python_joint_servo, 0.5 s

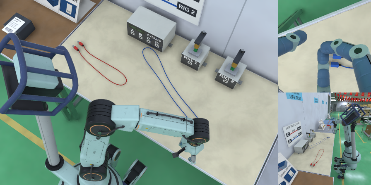R joints 57 -2 103 12 72 -100, 257 -312 124, -1 0 -100, 77 64 0, 17, tips 0 -37 146, 4 0 141, -7 2 144. Torso joints 49. Base. Camera -136 -342 1355, 36 27 -89, 57 -82 -2
arm.servo_j([0.996, -0.035, 1.802, 0.207, 1.251, -1.745])
arm.gripper.move(0.017)
arm.move_thumb(0.000, -0.037, 0.146)
arm.move_index(0.004, 0.000, 0.141)
arm.move_middle(-0.007, 0.002, 0.144)
torso.move(0.049)
base.move(0.000, 0.000, 0.000)

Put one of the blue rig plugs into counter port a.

arm.servo_j([0.995, -0.038, 1.805, 0.206, 1.251, -1.743])
arm.gripper.move(0.002)
arm.move_thumb(0.000, -0.038, 0.147)
arm.move_index(-0.003, -0.002, 0.137)
arm.move_middle(-0.001, 0.001, 0.142)
base.move(0.022, -0.062, 0.004)
